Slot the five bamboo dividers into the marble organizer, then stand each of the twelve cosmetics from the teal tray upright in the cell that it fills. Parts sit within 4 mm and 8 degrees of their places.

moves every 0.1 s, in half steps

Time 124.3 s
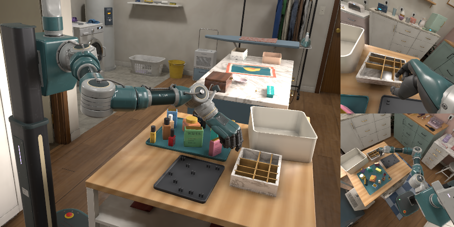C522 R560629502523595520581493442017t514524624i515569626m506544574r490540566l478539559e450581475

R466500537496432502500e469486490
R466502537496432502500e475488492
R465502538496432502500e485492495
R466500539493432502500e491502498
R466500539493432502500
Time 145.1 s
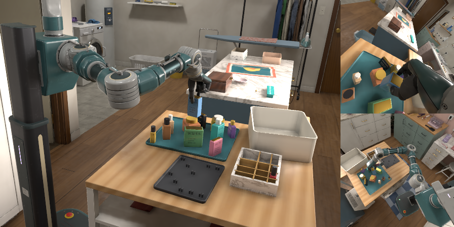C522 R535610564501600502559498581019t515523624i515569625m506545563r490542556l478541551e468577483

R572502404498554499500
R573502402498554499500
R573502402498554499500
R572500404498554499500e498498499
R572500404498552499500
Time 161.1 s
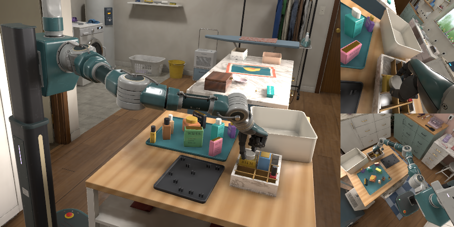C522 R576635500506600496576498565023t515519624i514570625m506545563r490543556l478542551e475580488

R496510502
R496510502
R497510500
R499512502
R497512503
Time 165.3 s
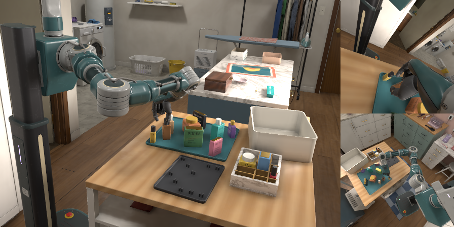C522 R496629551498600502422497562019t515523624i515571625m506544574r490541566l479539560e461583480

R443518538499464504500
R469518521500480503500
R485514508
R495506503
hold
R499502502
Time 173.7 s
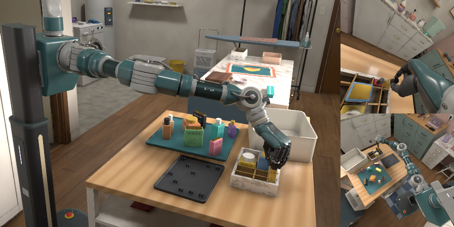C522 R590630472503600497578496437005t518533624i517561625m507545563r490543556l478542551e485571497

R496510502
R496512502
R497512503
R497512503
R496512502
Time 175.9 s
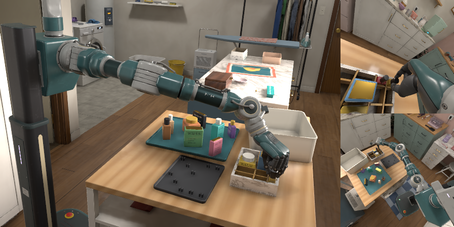C522 R590637472503600497578496437006t517532624i516561625m507545563r490543556l478542551e487572499

hold
Rt501499500i501502500
Rt500498500i500502500
Rt500496500i500504500
hold
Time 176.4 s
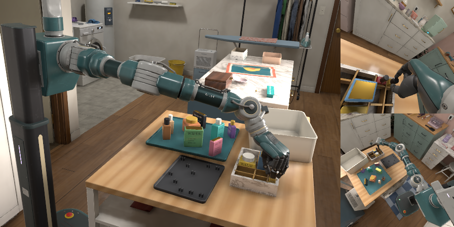C522 R590637472503600497578496437010t517529624i517564626m507545563r490543556l478542551e487572499

Rt499498500m500499505r500500503l500499501
Ri499501500m500499506r500498506l501498505
R495498503t499499500m500500506r500499504l500498504
R495490503t499499500m499500506r500498505l501498506
R493480505500498500500t498498500i499502500m500500502r500499504
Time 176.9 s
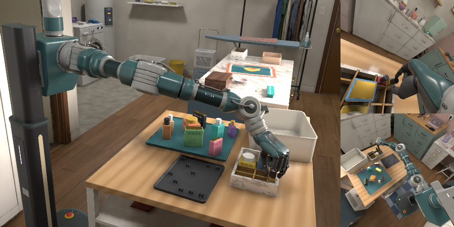C522 R590637472503600497578496437014t516527624i516567626m507544570r490542561l478540555e487572498

R487464515500490500500t499492500i499508500m500500502r500498503l501500504
R478454531501480498500t499487500i499513500m500500502r500500502l500500502
R463460555501464498500t500483500i500516500m500499503r500500502
R450474576500450500500t500484500i500516500m500500502l500500501
R444488589502440501500t500489500m500500501
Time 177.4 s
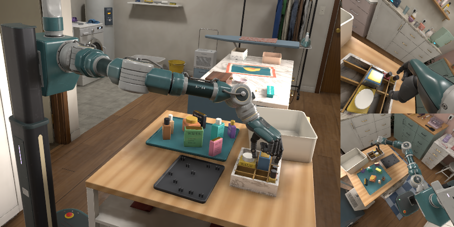C522 R583627483504600498590496457039t515510624i515585626m506544574r490540566l479539559e475568488

R442498595502438501500
R442504598502436501500e457504471
R442504598502436501500e463514476
R442504598503436503500
R442502598502436501500
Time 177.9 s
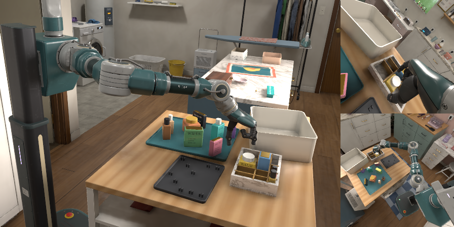C522 R568627507504600500599496512048t515504624i515590626m506544574r490541566l479539560e463568480

R442506598500436503500
R444508596500436503500
R449520588500442503500
R457532574502452501500
R471534552502466501500
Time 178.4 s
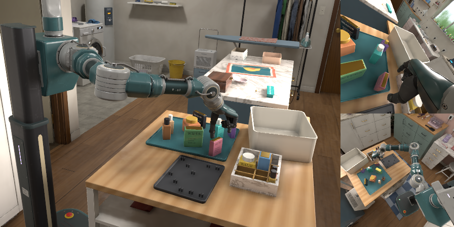C522 R555630530502600501580498560048t515504624i515590626m506544574r490541566l479539560e461571479

R482526530502482501500
R491514513502492501500
hold
hold
hold
hold
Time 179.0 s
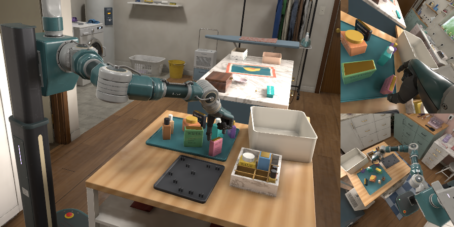C522 R553634533501600502574498567048t515504624i515590626m506544574r490541566l479539560e462573479

hold
R500502503
hold
hold
R498500499
hold
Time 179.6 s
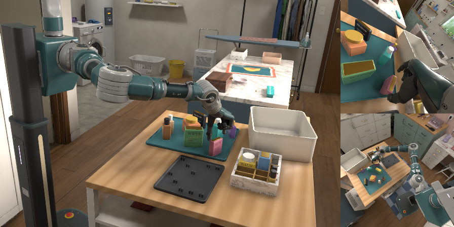C522 R553634533501600502574498567048t515504624i515590626m506544574r490541566l479539560e462573480

R497504500
R497512500
R498520499
R498530499
R499532502
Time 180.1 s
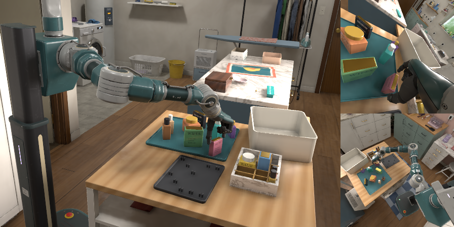C522 R553638533501600502574498567048t515504624i515590626m506544574r490541566l479539560e463573480

R499524502
R499512502t500506500i500497500
hold
hold
R497500500499502502500t500504500i500497500
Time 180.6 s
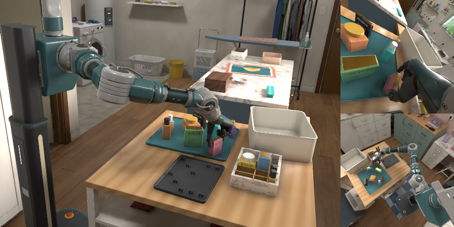C522 R553640533501600502574498567041t515509624i515587626m506544574r490541566l479539560e463573480

Rt500504500i500497500
Rt500504500i500497500
R499502502t500503500i500497500
Rt500503500i500496500
Rt500499500
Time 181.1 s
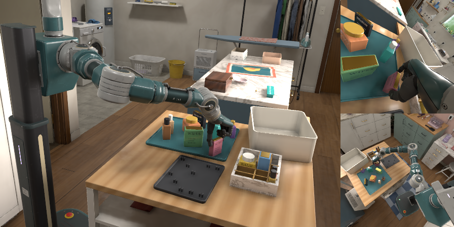C522 R553640533500600501575499566035t515513624i515583626m506544574r490541566l479539560e464573480

Ri500501500
Rt501507500i501495500r500500499l500500499
Rt501515499i501487499m500500497r500500497l500500497
Rt501520497i501481497l501500497
Ri501482497m500500497r500500497
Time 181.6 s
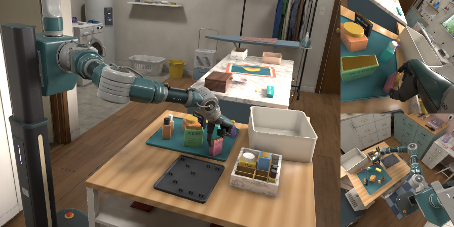C522 R553640533501600501575499566033t515515625i515581626m506544571r490540563l479539557e464573480

R499496502t501520497i502480497m500500497r500500497l501501498
R499486502m500500497l501500498
R498470499m500500497r500500497l500500498e493502496
R500448494500504500500m500500497r500500497l500500498e488502492
R503432481500512500500
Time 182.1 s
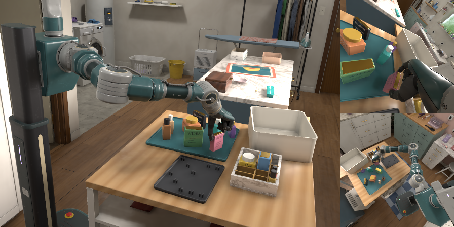C522 R553632532501600501576499565033t515515625i515581625m506544567r491540559l479540554e462573479

R510424461500526500500m500500497r500501497l500501498
R517432438500540500500
R523448417500552500500
R525468406498558499500m500501498r499501499l500501499
R528486400498560499500
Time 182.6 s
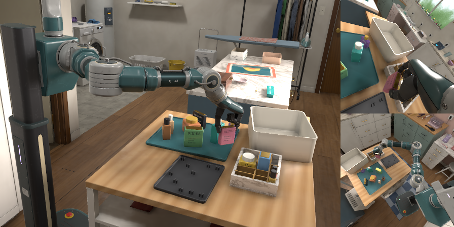C522 R559619512501600501596498529033t515515625i515581625m506545564r490542557l479541552e457567477

R528496403498560499500e503484503
R528502403500562500500r500501499l500501499e509490505
R528506406500560500500
R526514409498558499500
R522526422497550500500
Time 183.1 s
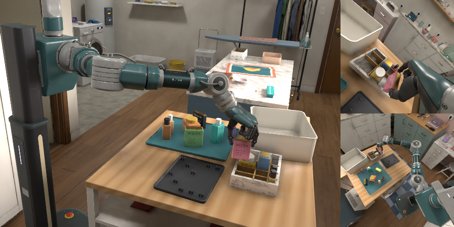C522 R567620487502600501597499476033t515515625i515581625m506545563r490543556l478542551e459564478

R515538442497538500500
R510542467498524499500
R505532485498512499500
R500520497
hold
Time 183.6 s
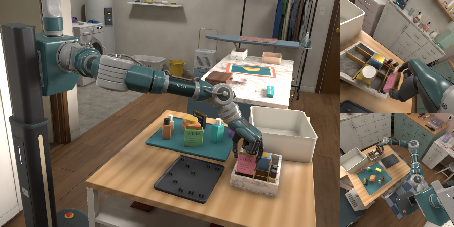C522 R569628480502600500592498461033t515515625i515581625m506545563r490543556l478542551e463564480

hold
hold
R497502503
R498506506502500501500
R496510507503502503500
R498512506
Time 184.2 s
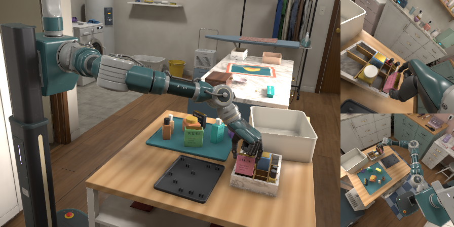C522 R569629481501600501592500461033t515515625i515581625m506545563r490543556l478542551e463565480

R497512503
R499512502
R499512502
R499512502
R497512500
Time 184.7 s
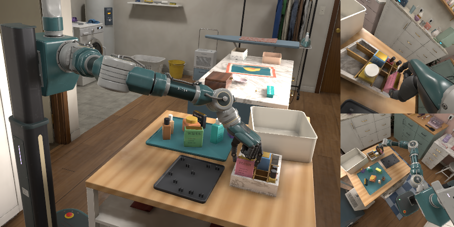C522 R569632481500600501592500461033t515515625i515581625m506545563r490543556l478542551e464565481

R497512500
R499512502
R497512503
R497514503
R497512503
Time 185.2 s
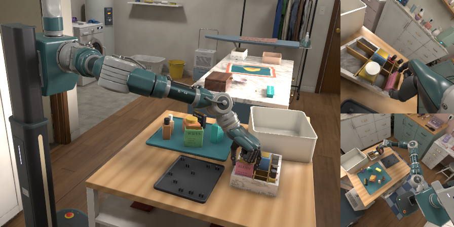C522 R569635481500600501592500461033t515515625i515581625m506545563r490543556l478542551e464565481

R500512503
R499512502
R497514503
R497512503
R497512503
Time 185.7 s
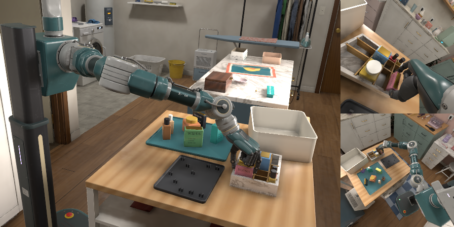C522 R569639481501600501592500461033t515515625i515581625m506545563r490543556l478542551e465566481

R499512502
R499512502
R499500502
R499500502
hold
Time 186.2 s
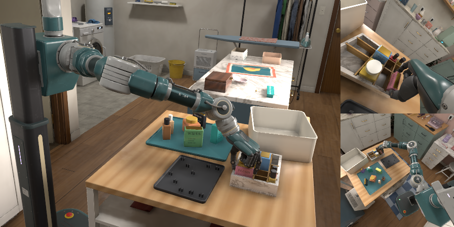C522 R569639481501600501592500461033t515514625i515581625m506545563r490543556l478542551e466566482

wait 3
Rt501519497i501482498
Rt500509499i500491499
Rt500499500i501500500
Ri500501500
Rt500498500i500501500
Rt500498500i500502500
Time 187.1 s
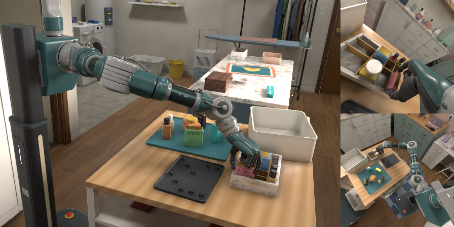C522 R569639481501600501592500461036t515513625i515583625m506545563r490543556l478542551e466566482

Rt500497500i500503500
Rt500495500i500505500m500499505r500498503l500500502
Ri500502500m500498507r500498506l501498505
Rm500498508r500498506l501497505
Rm500500506r500500503l501498505
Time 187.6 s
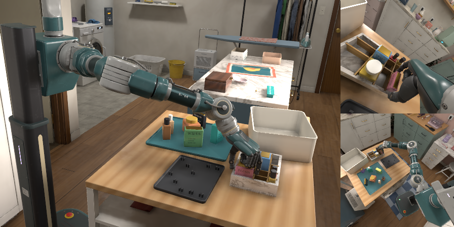C522 R569639481501600501592500461042t515507625i515587625m506543569r490540561l479540555e466566482

R497494503m500501504r500500502l500500503
R497484503m500501503r500500504l500500503
R496466502t500505500i500494500
R496448505500498500500t500511500i500488500
R487446515500488500500i500488500
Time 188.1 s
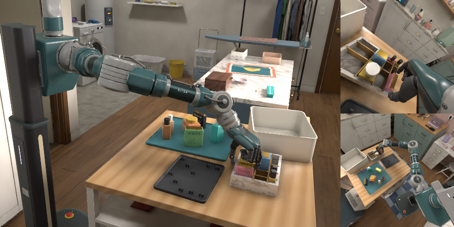C522 R569633481501600501592500461036t515511625i515581625m506544574r490540566l479539559e464565481

R475458532498476499500t500509500i500495500
R461476551498460499500t500502500i500497500
R450492568500446500500t500502500
R444500578500438500500t500500499i500497500
R440504583501436498500t501507499i501491499m500500498r500500499l500500499e456522481
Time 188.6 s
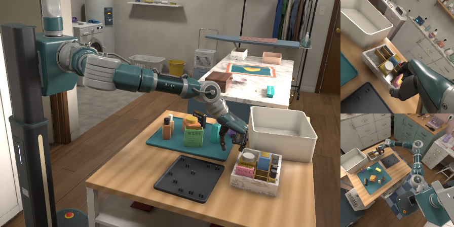C522 R558627494501600500600499498025t515519624i515573626m506544574r490540566l479539559e453563476

R438504584501436498500t500501500i500499500m499500500r500500501l500499500
R438504584500434500500i500502500m500500501
R440502583502434501500m500500501r500500501
R440502583502434501500
R438504584502434501500
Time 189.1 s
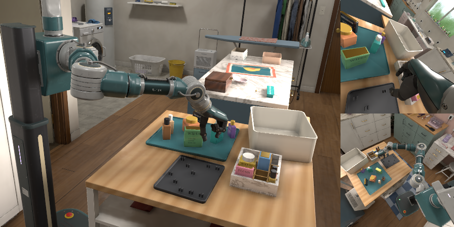C522 R543626515501600501585498553023t515520624i515573625m506544574r490540566l478539559e445569473

R440504585502434501500
R440504585503434500500e509532502
R440502585503434500500e515534505
R438502584502434501500
R440502583500434500500
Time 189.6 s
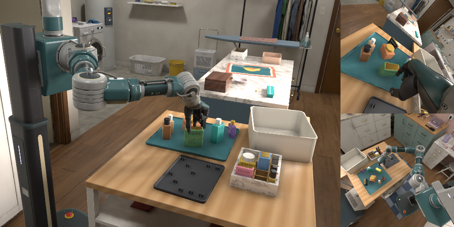C522 R527626536501600502541497591023t515520625i515573625m506544574r490540566l478539559e447576473

R440504583500434500500
R440502585502434501500
R441502584502436501500
R441504581502436501500
R446502572502444501500e556506527
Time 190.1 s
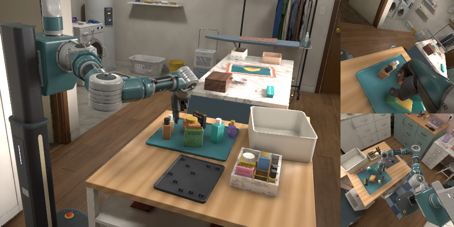C522 R511627557500600503484497599023t515520625i515573625m506544574r490540566l478539559e458578478

R456502560502454501500
R470504541500470500500
R483508520499484502500
R492508506
hold
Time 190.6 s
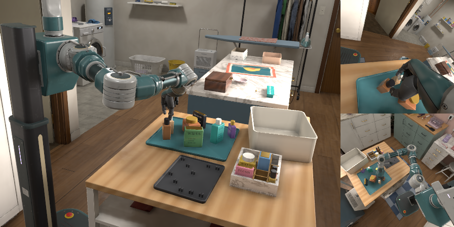C522 R505628566498600502460497592023t515520625i515573625m506544574r490540566l478539559e466578482

hold
hold
R498508499
R498518496502498501500
R497528497
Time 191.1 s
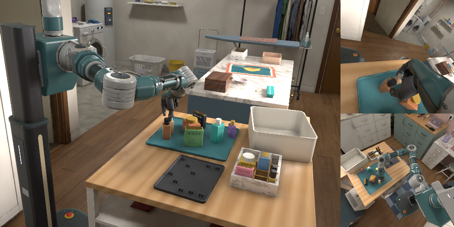C522 R504630565497600503459496591023t515520625i515573625m506544574r490540566l478539559e466578481

R498532499
R497524500
R497514500t500504500i500497500
Rt500506500i500495500
Rt500506500
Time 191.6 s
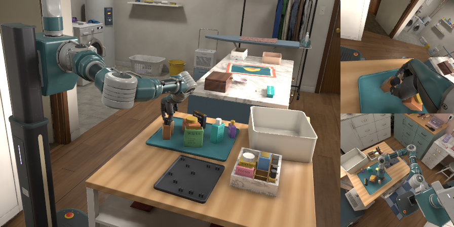C522 R504634565497600503459496591018t515524625i516570625m506544574r490540566l478539559e466578482

Rt500505500i500495500
Rt500505500i500495500
Rt500504500i500495500
Rt500505500i500495500
Rt499500500i500497500
Rt500507498i500493498m500500499r500500499l501501500
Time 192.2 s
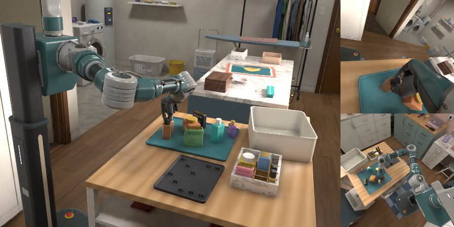C522 R504634565497600503459496591011t515528625i515565626m506544574r490540566l478539559e466578482

R499502502t501514496i502487496m500500497r500500497l501501498
R499500502t502520493i503482493
R499490502t502519494i503483494m500500497r500500497l501500497
R500476500t502520494i503482494m500500497r500500497
R504452495500504500500t502519494m500500497r500500497l500500498
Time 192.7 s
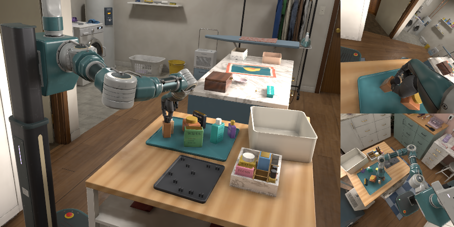C522 R505631565497600503459496591008t515530624i516563625m506544570r490540562l479539556e466578481

R512430486500512500500i502482494m500500497r500500497l500500498e487508494
R530416465500526500500
R551412444500540500500m500500497r500500497l500501498
R568424424500554500500
R579440415500562500500m500500497r500501497l500501498
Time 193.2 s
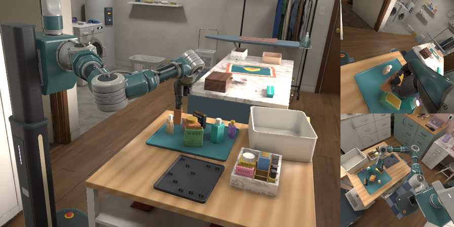C522 R517610552499600504492496600008t515531624i515563625m507544566r490540559l479540553e459578478

R584466411499566502500
R586484413500566500500m500501498l500501498e485494493
R586496413498566499500m500501498r499501499e487498494
R584500411498566499500
R584502411498566499500
